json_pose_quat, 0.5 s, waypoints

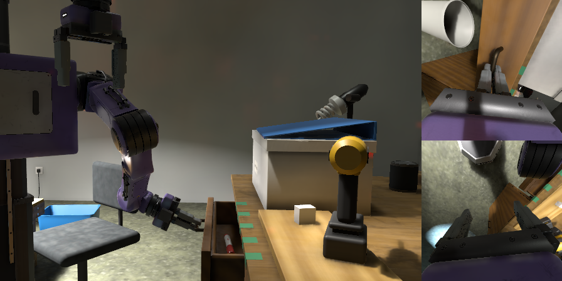R 420 69 1146, 0 0 -100, 0 100 0, 94. L 251 472 748, 65 65 -40, 28 28 92, 10. Camera 1048 -234 1100, -72 69 -9, 69 72 1
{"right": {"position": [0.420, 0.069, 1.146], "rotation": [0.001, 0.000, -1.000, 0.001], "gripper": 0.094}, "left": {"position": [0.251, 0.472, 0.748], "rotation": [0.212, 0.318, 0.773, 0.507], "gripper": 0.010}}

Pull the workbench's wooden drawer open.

{"right": {"position": [0.419, 0.067, 1.147], "rotation": [0.000, 0.000, -1.000, 0.000]}, "left": {"position": [0.189, 0.409, 0.748], "rotation": [0.208, 0.320, 0.776, 0.502], "gripper": 0.000}}
